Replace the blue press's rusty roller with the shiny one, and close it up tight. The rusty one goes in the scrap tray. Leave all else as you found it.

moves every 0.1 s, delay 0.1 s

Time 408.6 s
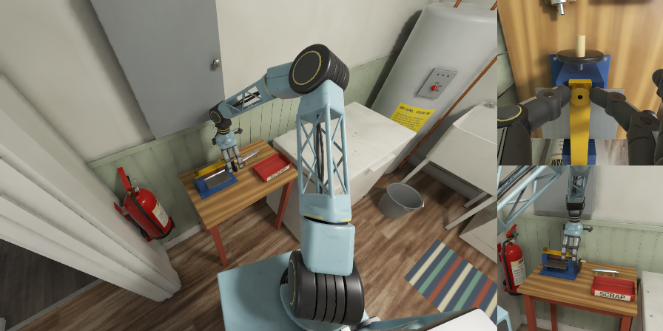C548 R470691435500600500554500416021t500477675i530596676m500521678r470596676e545555376

hold
hold
R500500500500500500500
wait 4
R500500500500500500500
hold
hold
hold
R502500501500502500500t500506498m500488496
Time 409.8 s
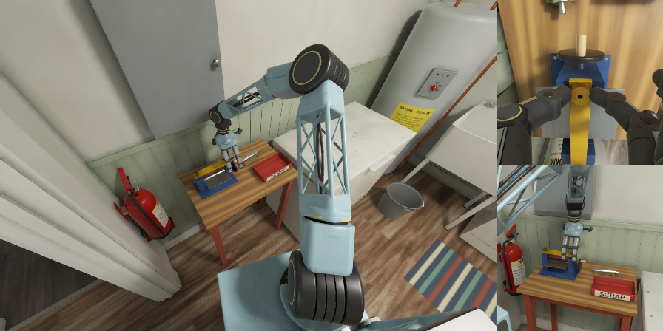C548 R469691435500600500555501417021t500477675i530596676m500522678r470596676e545555376

R504500501500503499500t500501500m500498500
Rt500499500m500501500
R503500501500504500500
R502500500500520500500t500499500m500501500
R500499499500537500500
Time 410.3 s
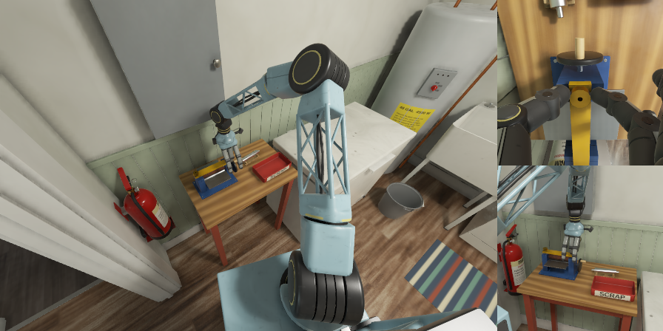C548 R470691436500600500542500409025t500475676i530596676m500523678r470596676e543554375

R498499499500545500500t500496500m500504500
R499500499500547500500t500495500i500513493m500505499r500513493
R500500500500547500500t500495500i500520489m500505499r500520489
R500500499500547500500i500520488m500503500r500520488
R500499499500548500500i500515489m500501500r500515489
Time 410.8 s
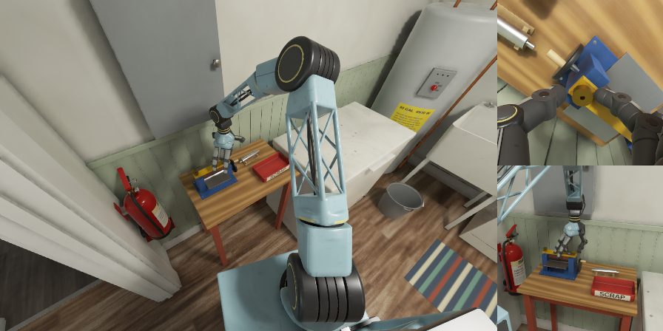C548 R470691435500600500457500410036t500470676i530614666m500529678r470614666e533548370

R500499499500548500500i500510492r500510492
R500500500500547500500i500507494m500499500r500507494
R499500500500547500500
R500500499500548500500
R500499499500549500500i500502498r500502498
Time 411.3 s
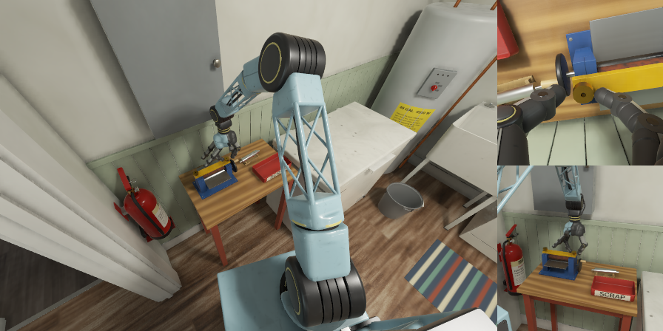C548 R470691435500600500402500480036t500469676i530622659m500529678r470622659e522544365

R500499500500549500500i500503497r500503497
R499499500500549500500
R499500499500549500500
R499500499500549500500
R500500500500549499500i500504496r500504496
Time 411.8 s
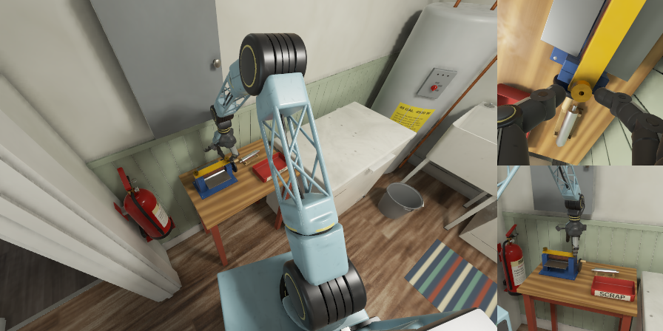C548 R470690435500600500427500568036t500469676i530622659m500528678r470622659e510542360

R500500500500549500500
R500500499500549500500
R500499499500549500500
R499499500500549500500
R499500500500549500500
